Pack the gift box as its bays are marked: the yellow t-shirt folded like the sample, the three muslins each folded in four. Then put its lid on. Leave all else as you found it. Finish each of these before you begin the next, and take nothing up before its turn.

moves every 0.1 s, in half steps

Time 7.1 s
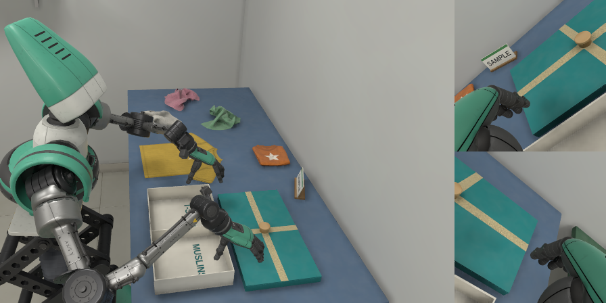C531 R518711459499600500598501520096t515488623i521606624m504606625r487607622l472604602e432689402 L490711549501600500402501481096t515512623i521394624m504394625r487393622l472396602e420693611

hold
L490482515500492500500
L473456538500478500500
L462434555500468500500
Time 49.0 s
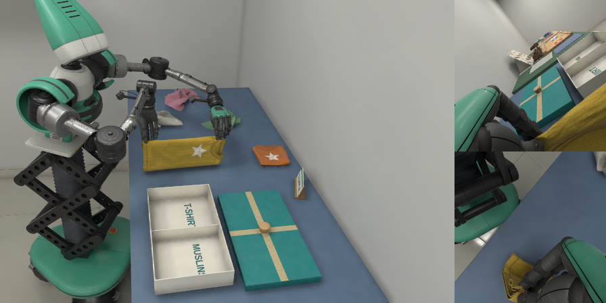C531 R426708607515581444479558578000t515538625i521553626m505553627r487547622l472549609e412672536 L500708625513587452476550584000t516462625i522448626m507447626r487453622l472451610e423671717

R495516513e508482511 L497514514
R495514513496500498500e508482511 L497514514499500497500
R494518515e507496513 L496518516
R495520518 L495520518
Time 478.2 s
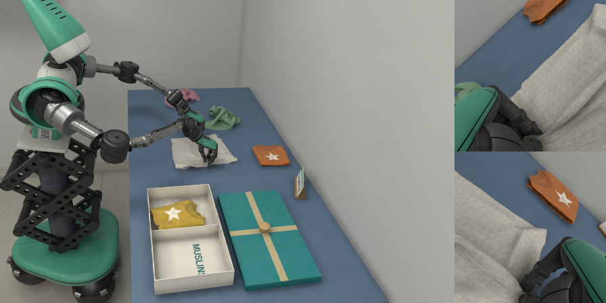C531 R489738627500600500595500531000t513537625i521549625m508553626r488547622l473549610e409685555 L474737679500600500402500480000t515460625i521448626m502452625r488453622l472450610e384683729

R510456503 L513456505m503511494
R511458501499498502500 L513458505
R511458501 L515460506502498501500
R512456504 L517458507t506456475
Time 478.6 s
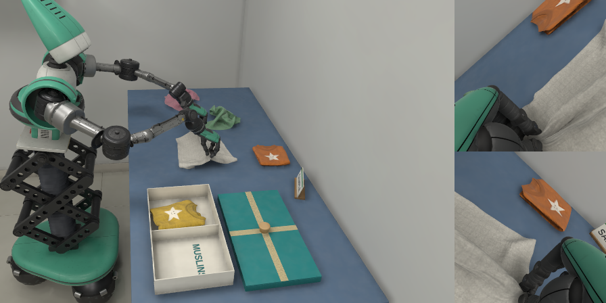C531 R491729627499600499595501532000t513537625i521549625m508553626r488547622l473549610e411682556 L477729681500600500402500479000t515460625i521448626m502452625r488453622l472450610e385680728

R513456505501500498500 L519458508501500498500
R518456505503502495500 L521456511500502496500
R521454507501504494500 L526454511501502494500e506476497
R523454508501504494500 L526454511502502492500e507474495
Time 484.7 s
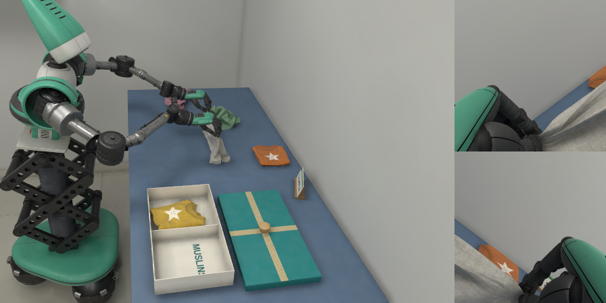C531 R496711635555583511580444522000t513537625i521549625m508553626r488547622l473549610e407685551 L484710690555583511418556486000t515459625i522447627m502452625r488453622l472450610e376680740

R462530495502500496500 L462530495502500496500
R462528495500500496500 L462530495502500496500
R458532494 L458530494
R455534492 L454534493
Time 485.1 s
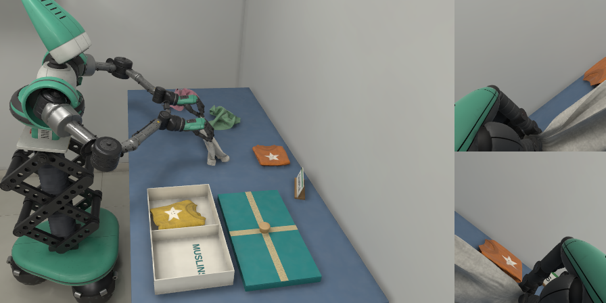C531 R488717634557582511579442522000t513537625i521549625m508553626r488547622l473549610e404689547 L476716689557582512419558487000t515459625i522447627m502452625r488453622l472450610e372684743

R451536490 L453534491
R451536490 L452536488e481514510
R451536490 L452534488e481512510
R453536491 L451534490e481514510
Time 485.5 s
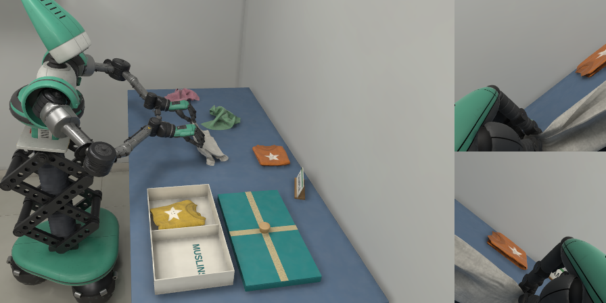C531 R478724632557582511579442522000t513537625i521549625m508553626r488547622l473549610e399692542 L467723687557582512419558487000t515459625i522447627m502452625r488453622l472450610e368687745

R451536490 L451536490e481516510
R453534491 L451536490
R456528490 L456530490
R457526491501500503500 L457524491499500502500
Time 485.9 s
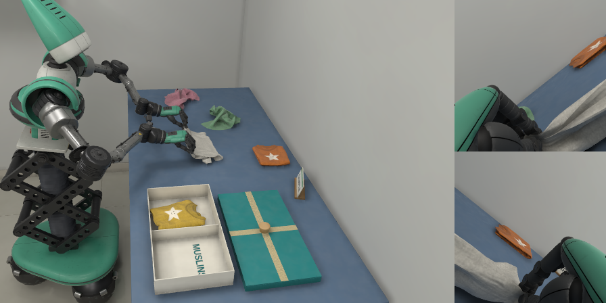C531 R469730631556582511579443522000t513537625i521549625m508553626r488547622l473549610e395694539 L458729685557582512419558487000t515459625i522447627m502452625r488453622l472450610e365691747

R459522492e487498486 L457522491498500504500
R459522492498500504500 L457522491
R459522492498500504500 L459522492500500504500
R459522492 L461520493500500504500
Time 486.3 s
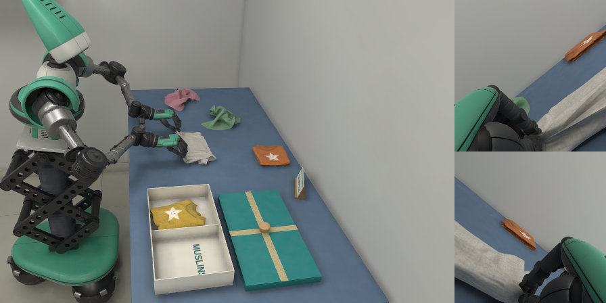C531 R461735629555583511580444522000t513537625i521549625m508553626r488547622l473549610e392694536 L450734683555583511418556486000t515459625i522447627m502452625r488453622l472450610e361693748

R465516493499500506500 L465514493499500506500e493500505
R472510494498500508500 L472510494499500506500
R477506497498500508500 L478506495498500508500
R478506495498500508500 L478506495498500508500
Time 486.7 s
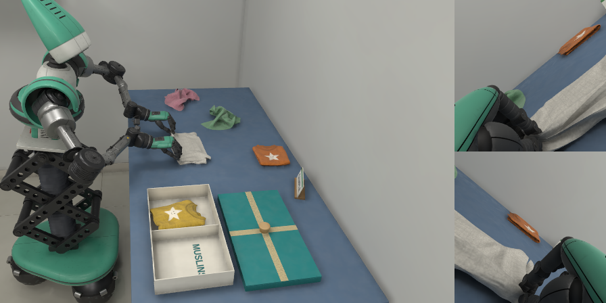C531 R454737628550586510583449523000t513537625i521549625m508553626r488547622l473549610e390694534 L443737682550586510415551486000t515459625i522447627m502452625r488453622l472450610e360693749

R478506495498500508500 L478504495498500508500
R479506493498500508500 L478506495500500509500
R486504497499500506500 L486504497
hold
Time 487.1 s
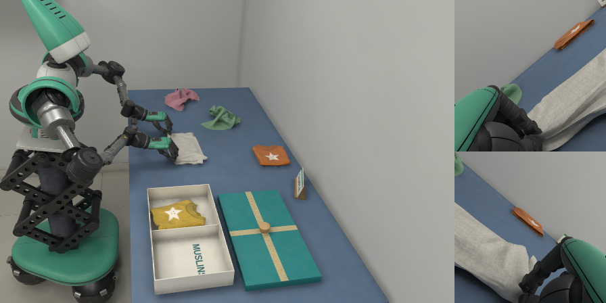C531 R450739627547588509585453523000t513537625i521549625m508553626r488547622l473549610e389694533 L439738681547588510413547486000t515459625i522447627m502452625r488453622l472450610e359693749

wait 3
Rt508542477
R498498499t506531485i498486493m496492495r499505500l498505500 L498498499t504470484i498518492m502504496r499495500l499495500
Rt503507496i500504499m497504498r500511500l497514501 Lt501495496i499500498m502490500r499488501l498485501
R497498501t502489500i500517500m498513499r499519500l498520500 L498498499t501515500i500486500m501481501r499477502l499482501
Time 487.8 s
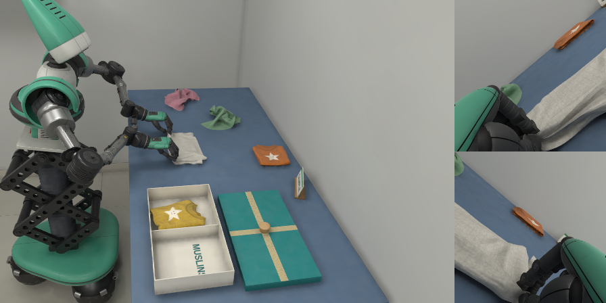C531 R450738627546588509585453523000t513538624i524549625m506554626r487550622l472551610e389694533 L439738681546588510413547486000t514458625i520446627m502451625r487451622l472448609e359693749

Rt502485500i497517500m499514499r500516500l501515500 Lt501519500i502485499m501484500r500483500l501484500
R497500501t501483501i498517500m498513500r501510499 L498498499t501520501i501485499m501485500r501490499
R498500499t500493500i498508500m499506500r501506500l502504499 Lt500508500i500494499m501494500r501497498l502495499
R496498498i499503500m500501500 L498498499499500502500t500501500i500499500l501498499
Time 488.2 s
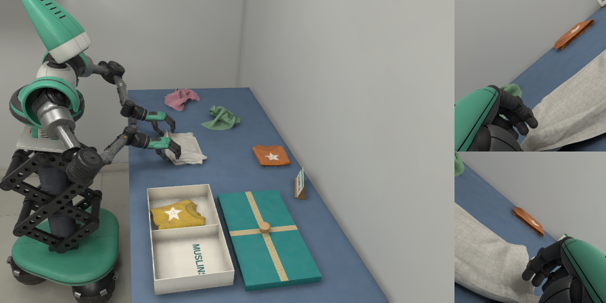C531 R450739627546588509585453523031t515524624i521569625m504570625r488568621l472569610e389694533 L439738681546588510413547486032t515477624i521430625m504430625r487431622l472429610e359693749

Rm500499500r500502500 Lm500501500
Ri500499500l500501500 L497498501i500501500
R497500501
R497500501502498501500 L496500498
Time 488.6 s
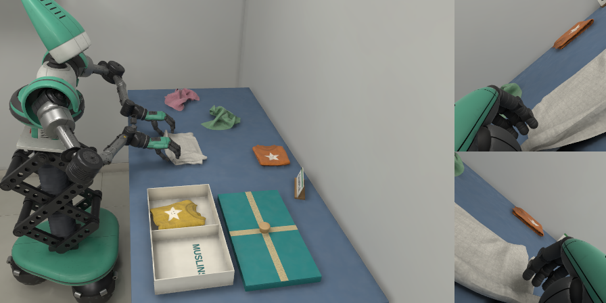C531 R450738626546588509585453523030t515524624i521569625m504569625r488570621l472571609e389694533 L438737681546588509413547485030t515476624i521431625m504431625r487431621l473429609e359693750

hold
hold
L500498500
hold
hold
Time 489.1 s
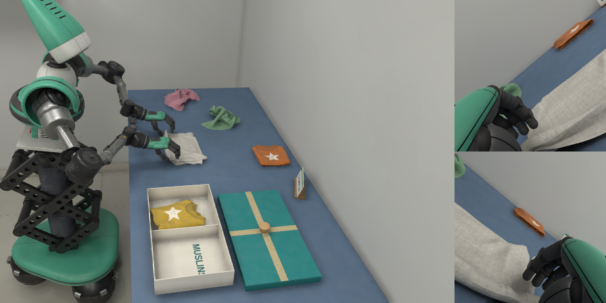C531 R449738627546588510585453523030t515524624i521569625m504569625r488570621l472571609e388693533 L438737680546588509413547485029t515476624i521431625m504431625r487431621l473429609e359693750

R498484499497502510500t500497500i500503500m500504500r500503500l500504500 L497486501497500510500t500503500i500497500m500497500r500497500l500497500
R496470498494502520500t500493500i500507500m500507500r500507500l500507500 L496470500496500520500t500507500i500493500m500493500r500493500l500493500
R495460497494500524500l500507500 L496460500496500525500
R494462499495500527500 L494462499496500525500e515466506
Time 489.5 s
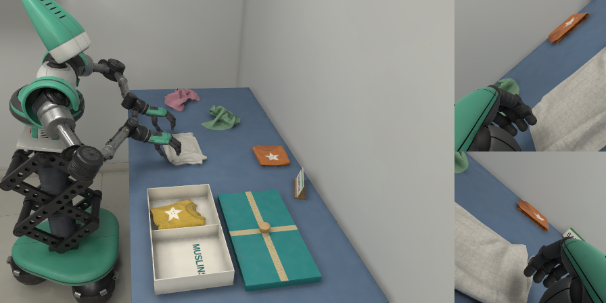C531 R448733626534594507591465524042t515518624i521575625m504575625r488576622l472578609e390690533 L437732680534594507407535484042t515481624i521425625m504425625r487424621l473422609e360690750

R494462499495500527500 L494462499493502526500
R496460500494498524500e521472507 L497462501496502525500
R503458499491488520500e516466500 L509460505499512522500
R510456498492478516500 L522456505501522519500
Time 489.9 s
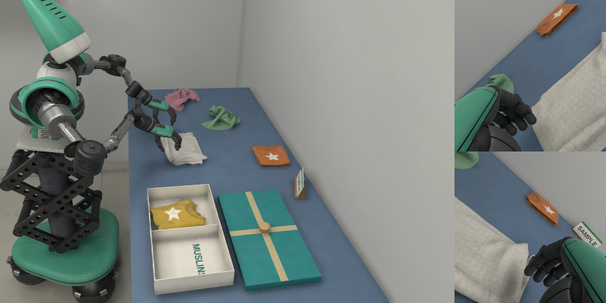C531 R447725626519598503593481530044t515517624i521576625m504576625r488577621l472579609e394685533 L437725681518598504402519489043t515482624i521424625m504424625r487424621l473422609e363684751

R514452499492472514500 L532452508501530514500
R513452500492472511500 L532454508501530514500
R516452500492472511500 L531454510501530514500
R515452501493470512500 L532452508501530514500
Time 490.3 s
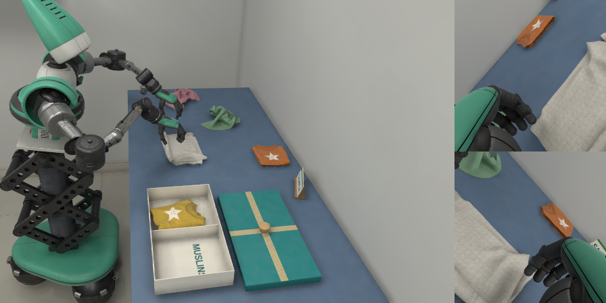C531 R450717626511599501588490547044t515517624i521576625m504576625r488577621l472579609e395679533 L442717682510600503401509507043t515482624i521424625m504424625r487424621l473422609e363678752

R515452501493470512500 L534452509502530513500
R515452501492470511500 L533454506502530513500
R516454500492470511500 L532454508501530514500
R516454500492472511500 L532454508501530514500
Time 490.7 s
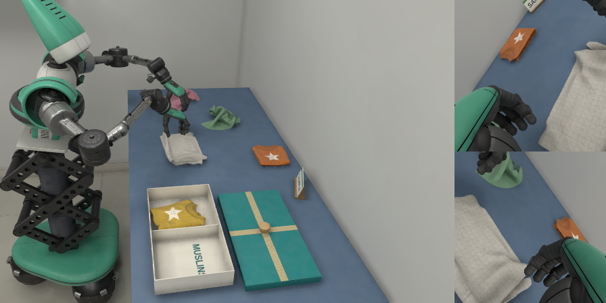C531 R453706626502600496575501566044t515517624i521576625m504576625r488577621l472579609e398676535 L449706684499600503405498531043t515482624i521424625m504424625r487424621l473422609e367673750

R515454501493472512500 L532454508502530513500e529472479
R513452500492470511500 L530456507504530514500
R513452500492470511500 L532454508504530514500
R513456500492472511500 L530458507502528513500
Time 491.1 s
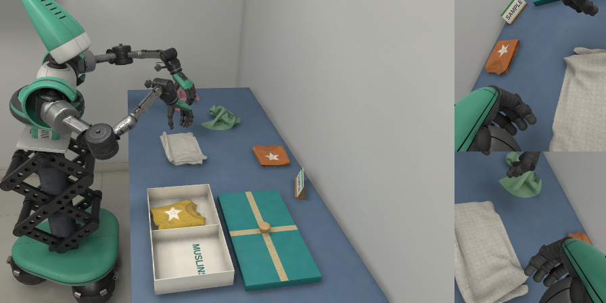C531 R456697625495599490559511580044t515517624i521576625m504576625r488577621l472579609e403672540 L455697685490599507414488550043t515482624i521424625m504424625r487424621l473422609e374668745

R509472500495482509500 L519472503501520507500
R504488502
R498498499500500500500
R498498499 L498498499
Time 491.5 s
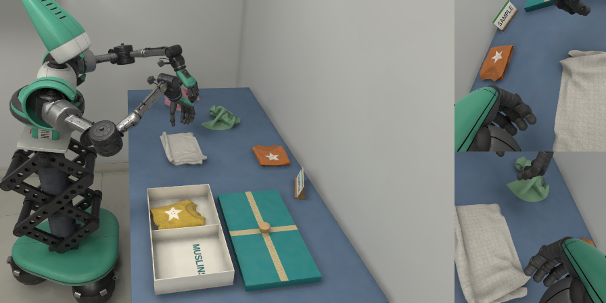C531 R457694625493599489554514583044t515517624i521576625m504576625r488577621l472579609e406671543 L457695686489599507418486555043t515482624i521424625m504424625r487424621l473422609e377666742

hold
R498508508501494498500t500499500i500501500m500501500r500501500l500501500e498498499 L506508494498506499500t500501500i500499500m500499500r500499500l500498500
R492524519503480499500e501504503 L511522483496516498500
R487536529505470498500m500501500 L516534474495524497500l500499500
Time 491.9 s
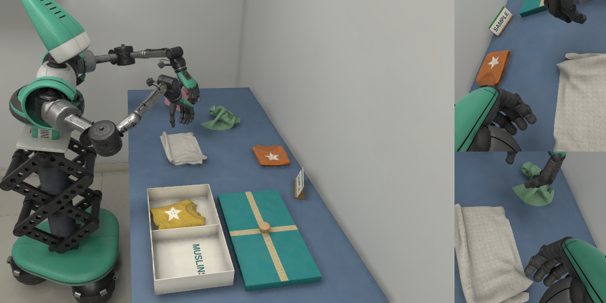C531 R456696627494599489550513586045t515517624i521577625m504576625r488577621l472579609e406671543 L458696684490599507420488559044t515483624i521423625m504423625r487423621l473420609e377667741

R487542534507466499500 L519542472495528497500r500499500
R487540534507466499500 L521538473496530495500
R488540532507464499500 L519538472496528495500
R486540531507466499500 L518538471494528494500
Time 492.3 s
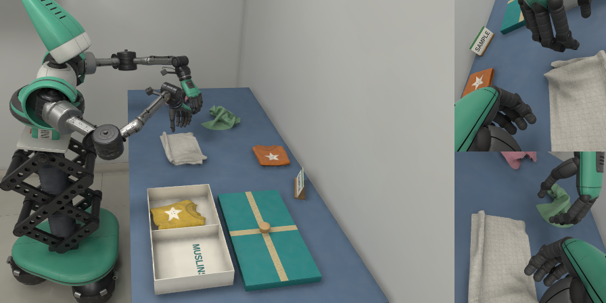C531 R453706635497600493524507597045t515517624i521577625m504577625r488577621l472580609e407676546 L463705678494600505435492576045t515483624i521423625m504423625r487422621l473420609e381672737

R485540533507466499500 L518540471493528496500
R488540532507466499500 L519540472494528494500
R488540532507466499500 L519538472494528494500
R486540531507466499500 L519538472496528495500
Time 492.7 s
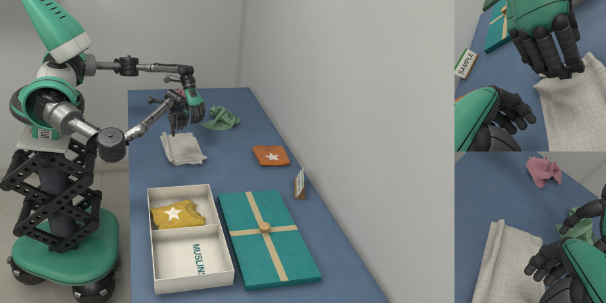C531 R451714641498600498501502600045t515517624i521577625m504577625r488577621l472580609e408681550 L467713672497600501451497587045t515483624i521423625m504423625r487422621l473420609e384677730

R485540533507466499500 L519538472495528497500
R488540532507466499500 L519538472496530495500
R488540532505466498500 L519538472494530494500
R489540528505472498500 L515538476496522495500
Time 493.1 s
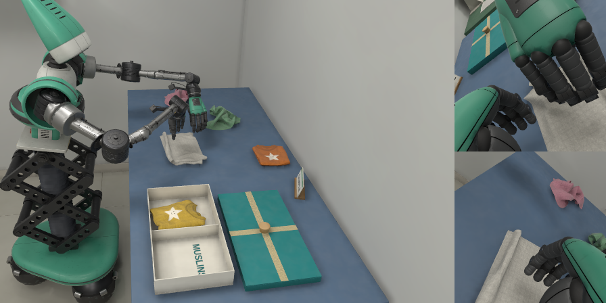C531 R448722648499600502477498597045t515517624i521577625m504577625r488577621l472580609e409686556 L471721666500600498470502595045t515483624i521423625m504423625r487422621l473420609e389680721

R494540520 L509542482
R498542512e500512509 L502542488
R499542511e499510506 L501542489500500500500
R501542512 L501542489
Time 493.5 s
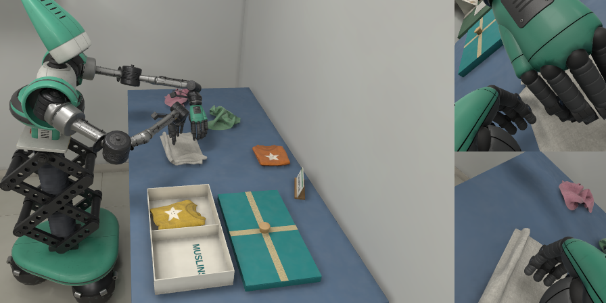C531 R447731651499600503474497596045t515517624i521577625m504577625r488577621l472580609e410689559 L472730663500600498473502596045t515483624i521423625m504423625r487422621l473420609e390683716

R501542512 L502542488
R501542512 L501542489e500510487
R499542511 L501542489e501510485
R498534508 L501534494e501508489
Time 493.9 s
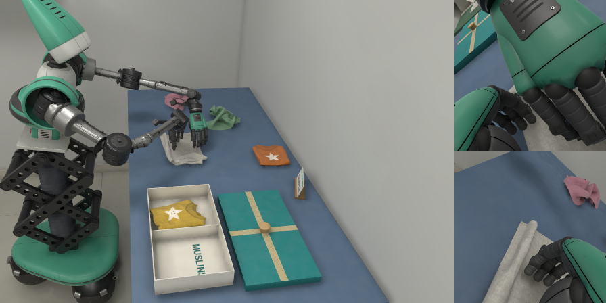C531 R448740653499600503474497596045t515517624i521577625m504577625r488577621l472580609e409692562 L473739661500600498472502596045t515483624i521423625m504423625r487422621l473420609e390686712

L500518496
hold
R500498500
hold
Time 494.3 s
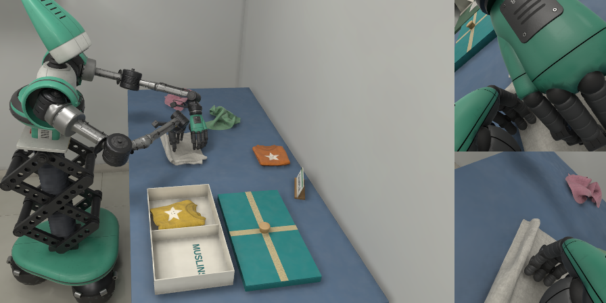C531 R448741654499600503474497596045t515517624i521577625m504577625r488577621l472580609e409693562 L473740661500600498472502596045t515483624i521423625m504423625r487422621l473420609e390686712

hold
R499502502 L500502500
R499506502 L498506499
R500508500 L498508499
R500508500 L500508500
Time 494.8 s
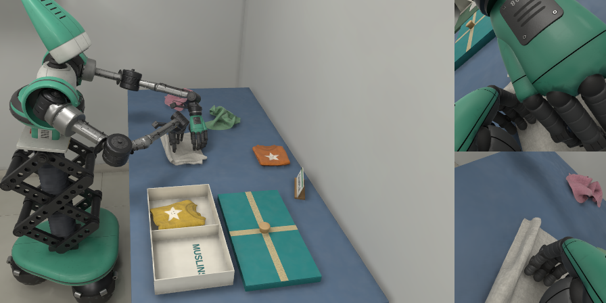C531 R448742654499600503474497596045t515517624i521577625m504577625r488577621l472580609e409694562 L473741661500600498472502596045t515483624i521423625m504423625r487422621l473420609e390687711

R498508499 L500508500
R500510500t500500501
R501510498
hold
hold
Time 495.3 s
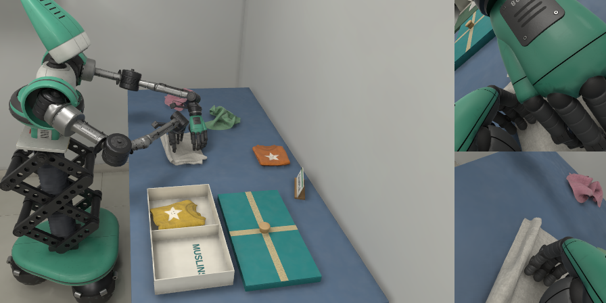C531 R447742654500600503474498596045t515517624i521577625m504577625r488577621l472580609e409694563 L472741660501600498472502596045t514484624i521423625m504423625r487422621l473420609e390687711

Rt500505500i500496500m500495500r500495500l500495500 Lt501495500i500505500m500505500r500505500l500506500
hold
Ri500495500r500495500l500495500 Li500505500r500505500l500505500
R500508500t500505500i500496500m500495500r500495500l500495500 Li500505500m500505500r500505500l500505500
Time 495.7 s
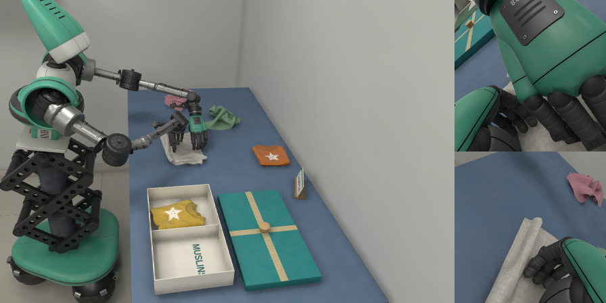C531 R447742654500600502474498596039t514518624i521572625m504572625r488572621l472574609e409694563 L472741661501600498472502596039t515482624i521428625m504428625r487427621l472426609e390687711

Ri500496500r500495500l500495500 L502510501t500495500i500505500r500505500l500505500
Rt501505500i500496500m500495500r500495500l500495500 Li500505500m500505500r500505500l500505500
Rt501506500i500496500m500495500r500495500l500495500 L500508500t500495500i500505500m500505500r500505500l500505500
Ri500496500m500495500r500495500l500495500 Lt500494500i500505500m500505500r500505500l500505500
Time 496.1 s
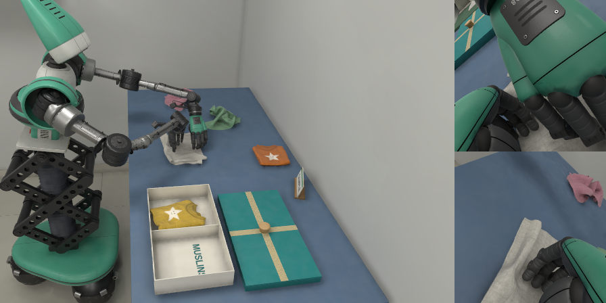C531 R447742654500600502474498596030t514521625i521567625m504566625r488566622l472568609e409694562 L472741661501600499472502596031t514481625i521435625m504434625r487434621l472433609e390687711

Rt501506500i500496500m500495500r500495500l500495500 Lt500494500i500505500m500505500r500505500l500505500
Rt500506500i500496500m500495500r500495500l500495500 Lt500493500i500505500m500505500r500505500l500505500
Rt500506500i500495500m500495500r500495500l500495500 Lt501493500i500505500m500505500r500505500l500505500
Rt500507500i500495500m500495500r500495500l501495500 Lt501492500i500505500m500505500r500505500l500505500
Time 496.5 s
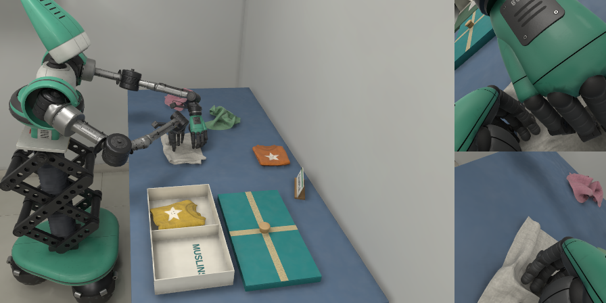C531 R447742654500600502474498596020t514526625i521562625m504560625r488560622l472562609e409694562 L472741661501600498472502596022t514477625i521441625m504440625r487440621l472439609e390687711

Rt501507500i500495500m500495500r500495500l501495500 Lt501492500i500505500m500505500r500505500l500505500
Rt501507500i500495500m500495500r500495500l500495500 Lt501491499i500505500m500505500r500505500l500505500
Rt501507500i500495500m500495500r500495500l500495500 L500508500t500491499i500506500m500505500r500505500l500505500
Rt501508499i500494500m500495500r500495500l500495500 Lt500491499i500506500m500505500r500505500l501505500
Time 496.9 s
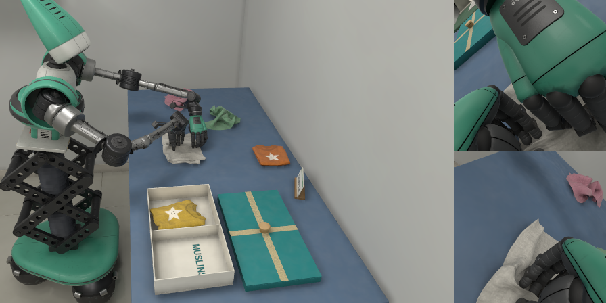C531 R447742654500600503474497596007t515533625i521557626m504554625r488554622l472555609e409694562 L472741661501600498472502596008t515470625i521447626m504446625r487446622l472445609e390687711

Rt500502499i500494500m500495500r500495500l500495500 Li500506499m500505500r500505500l501505500
Ri500494500m500495500r500495500l500495500 Lt500493500i500506499m500505500r500505500l500505500
Ri500493499m500495500r500496500l500496500 Lt500494500m500505500r500505500l500504500
Rt500502500i500495499m500499500 L502508501t500493500
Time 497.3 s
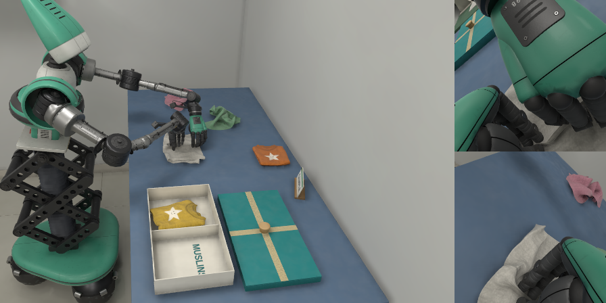C531 R447742654500600503474497596003t514533624i521552626m504549626r488548622l472550609e409694562 L472741661501600498472502596000t515466625i521452625m504451626r487451622l472450609e390687711

R501510498t502518495i499491496m501496497 L502510501t500491499
Rt504533486i498483492m501492495 Lt501487496i499506498m500503498
Rt506543477i498477488m501488493 Lt503471488i498514494m501508496
L502510501t505458478i497521489m501512493
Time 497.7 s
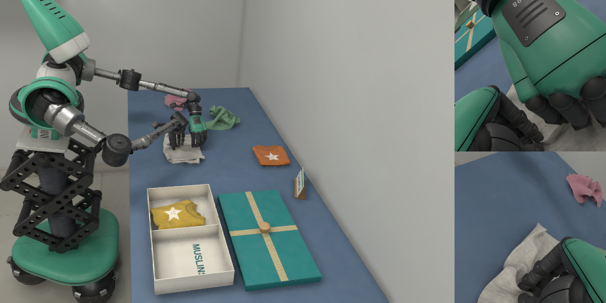C531 R447742654500600503474497596000t514538624i521550625m505549625r488547622l472549609e409694562 L472741661501600498472502596000t515464625i521452625m504452626r487453622l472451609e390687711

L500508500t506455475i497523487m501513492
hold
Rm500487493
R501510498i498476488 L501508503m500512493
hold
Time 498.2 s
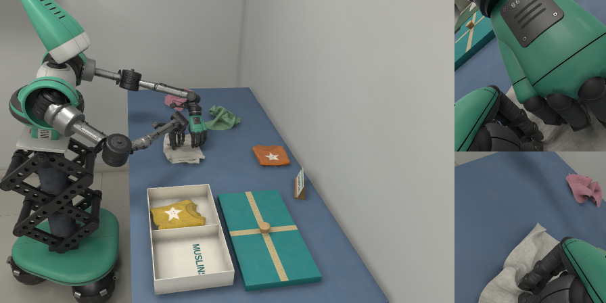C531 R448742654500600503474497596000t515538624i521550626m505549626r488547622l472549609e409694562 L472741660501600498472502596000t515463625i521451625m505453626r487453622l472451609e390687711

L502510501
hold
hold
hold
L501508503
hold
L501510503
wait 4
R499496497 L501494503
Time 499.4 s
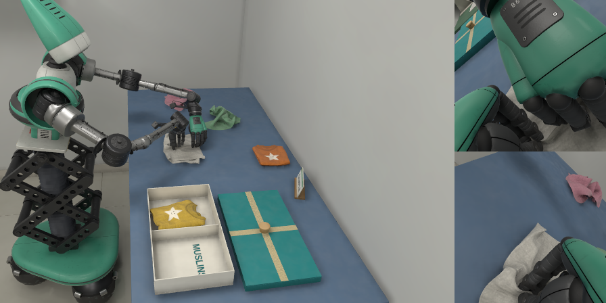C531 R448742654500600503474497596000t515538624i521550625m505549626r488547622l472549609e409694562 L472741660501600498472502596000t515462625i521451625m504453625r487453622l472451609e390687711

R499482497497498501500 L501480503
R500468500 L504468502
R497462501 L502462501
R497460501499500502500 L500460500
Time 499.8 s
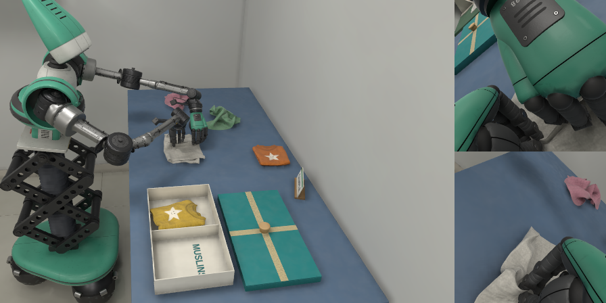C531 R448737654500600502473498596000t515539623i521549625m505550626r488547622l472549609e410692562 L473736661500600498472502596000t515461624i521450625m504453626r487453622l472451609e390685713

R498462499 L500460500500502500500
R500462500 L502460501
R500462500 L501460503
R498454499 L501454503502500501500
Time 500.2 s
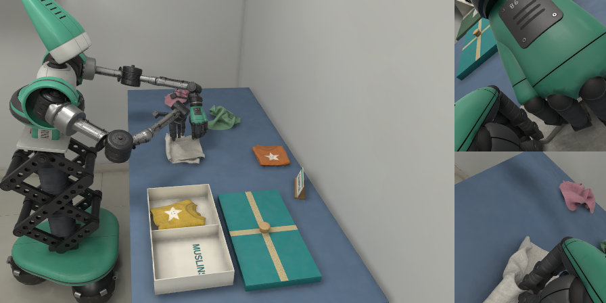C531 R448729654499600502473498596000t515539623i521549625m505550626r488547622l472549609e411690563 L473728660500600498473502596000t514461624i521450625m504453626r487453622l472451609e391682713

R497446501498500499500 L502444501
R497440501 L501438498
R497440501499502502500e509470500 L500438500500502500500
R497440501499502502500 L502438501
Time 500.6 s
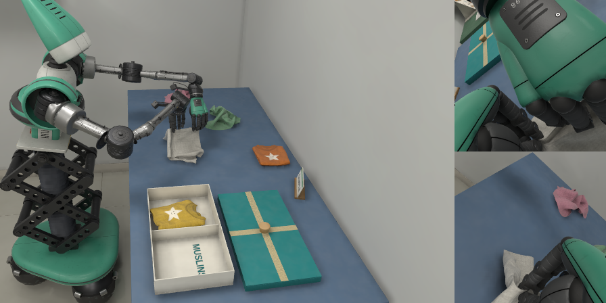C531 R448718654499600501473499596000t515539623i521549625m505550626r488548622l472549609e412685563 L472717660500600499474501596000t515461624i521450625m504453626r487453622l472451609e392677714

R498440499 L502438501500502500500e507462495
R497440501498502499500 L502440501502502501500e506462494
R497440501 L502438501
R496440500 L502440501
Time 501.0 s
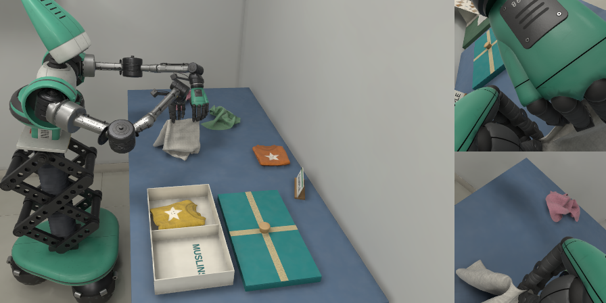C531 R447706654500600500475500597000t515539623i521549625m505550626r488548622l472549609e414679564 L472705660499600499475500597000t515461624i522450625m504453626r487453622l472451609e393670712

R497438501500502500500 L504436502500502500500
R497440501 L502438501
R497444501499502502500 L502442501501502498500
R496464500 L502462501
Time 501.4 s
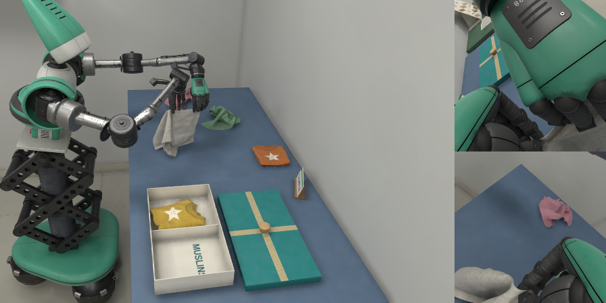C531 R447694654500600500476500597000t515539623i521549625m505550626r488548622l472549609e415675566 L473693660499600499476500597000t515461624i522450625m504453626r487453622l472451609e394664710

R497484501
hold
R498500499 L503498504
hold
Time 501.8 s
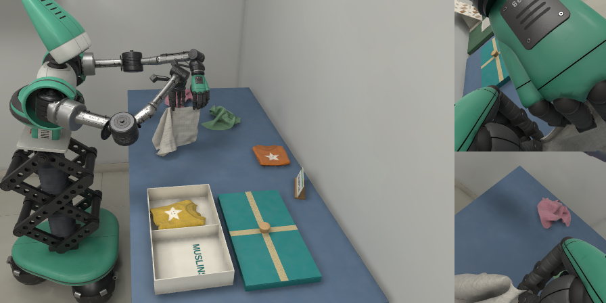C531 R447692654499600500476500597000t515539623i521549625m505550626r488548622l472549609e416674566 L473691660500600500476500597000t515461624i522450625m504453626r487453622l472451609e394663709

L501498503
hold
hold
hold
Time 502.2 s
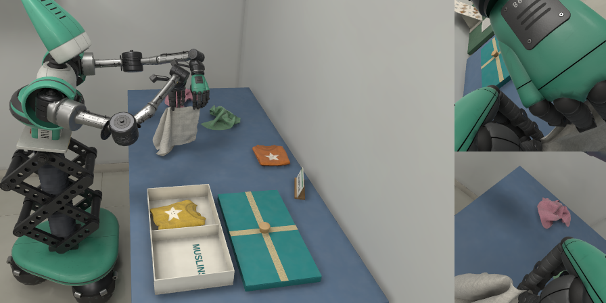C531 R447692654499600500476500597000t515539623i521549625m505550626r488548622l472549609e416674566 L473691660500600500476500597000t515461624i522450625m504453626r487453622l472451609e394663709

hold
hold
hold
hold
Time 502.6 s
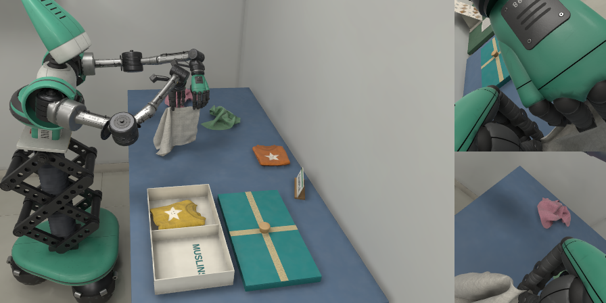C531 R447692654499600500476500597000t515539623i521549625m505550626r488548622l472549609e416674566 L473691660500600500476500597000t515461624i522450625m504453626r487453622l472451609e394663709

hold
hold
hold
hold
